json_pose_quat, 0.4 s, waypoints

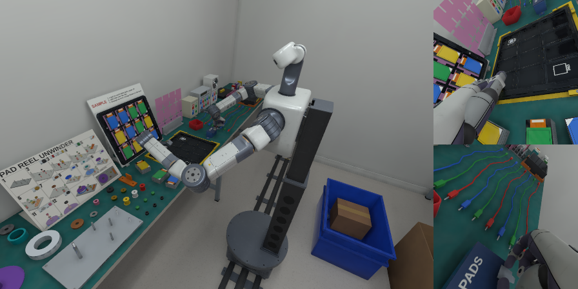R 530 -297 57, 0 -2 -100, 3 -100 2, 7, tips 18 31 107, 18 61 108, 6 45 65, -10 43 57, -22 41 52. L 595 306 130, 0 0 -100, -50 86 0, 28, tips 55 -104 74, 26 -141 101, 4 -154 102, -18 -145 97, -40 -124 84. Base. Camera -67 985 854, 35 -76 -55, -89 -45 6
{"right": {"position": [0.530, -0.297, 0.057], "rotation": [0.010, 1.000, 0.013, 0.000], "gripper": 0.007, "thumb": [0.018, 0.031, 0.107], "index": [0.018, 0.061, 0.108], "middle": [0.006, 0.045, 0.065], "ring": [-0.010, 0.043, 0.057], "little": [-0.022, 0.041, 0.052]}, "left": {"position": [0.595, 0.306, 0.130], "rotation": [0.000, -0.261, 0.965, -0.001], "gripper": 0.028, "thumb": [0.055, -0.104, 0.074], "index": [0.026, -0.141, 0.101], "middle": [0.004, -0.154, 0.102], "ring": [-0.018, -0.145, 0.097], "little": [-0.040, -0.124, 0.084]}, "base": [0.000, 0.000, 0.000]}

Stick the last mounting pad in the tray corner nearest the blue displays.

{"right": {"position": [0.529, -0.169, 0.066], "rotation": [0.011, 0.969, 0.247, 0.001], "gripper": 0.000, "thumb": [0.018, 0.034, 0.105], "index": [0.018, 0.057, 0.107], "middle": [0.006, 0.044, 0.065], "ring": [-0.011, 0.043, 0.057], "little": [-0.021, 0.041, 0.052]}, "left": {"index": [0.026, -0.143, 0.097], "ring": [-0.018, -0.145, 0.098], "little": [-0.041, -0.124, 0.084]}}
